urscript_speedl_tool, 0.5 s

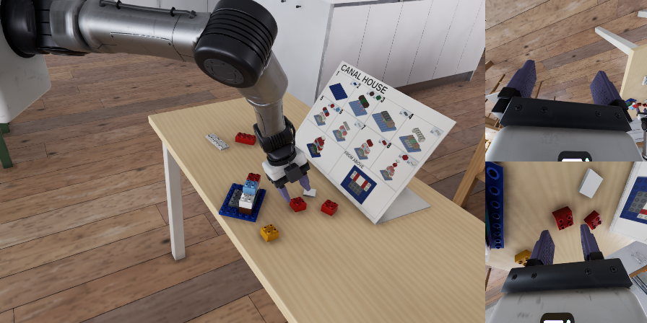R 157 577 737, 40 92 0, 85 -37 39, 46. L -707 340 1242, 7 100 7, 100 -7 0, 94. Base. Camera 640, 3 56 83, 100 -5 0

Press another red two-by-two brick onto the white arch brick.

speedl(in_tool([0.002, -0.003, 0.008, -0.01, 0.00, -0.02]), a=5) # right
rq_move(129) # right
speedl(in_tool([0.000, 0.000, 0.000, 0.00, 0.00, 0.00]), a=5) # left
rq_move(0) # left
set_base([0.000, 0.000, 0.000])
